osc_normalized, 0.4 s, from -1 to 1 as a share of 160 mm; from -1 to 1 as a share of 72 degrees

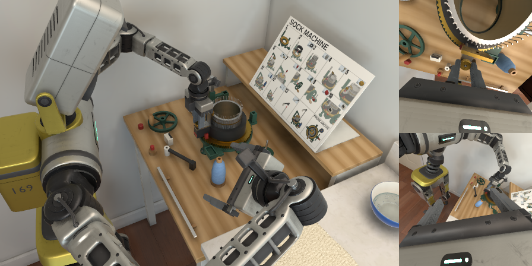R 356 -239 469, -34 81 -48, 66 57 49, 110. L 441 246 164, -1 0 -100, 26 -96 0, 24. Base. Camera 170 -702 1061, 20 69 -69, 96 -28 0

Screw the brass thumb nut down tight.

[0.000, 0.000, 0.000, 0.000, 0.000, 0.000, -1.00, 0.000, 0.002, -0.001, -0.004, -0.001, -0.621, 1.00, 0.000, 0.000, 0.000]
